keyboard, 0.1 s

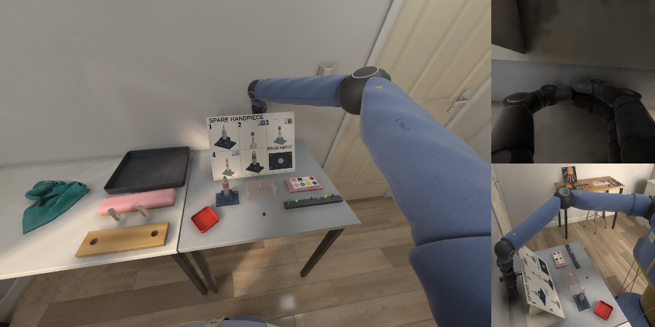R 65 595 826, -1 100 7, -99 0 -15, 0, tips 0 -13 158, 15 9 159, -15 10 160. Base. Camera 598, 0 66 75, 100 0 0

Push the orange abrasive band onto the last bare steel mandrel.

> d1 r10 q1
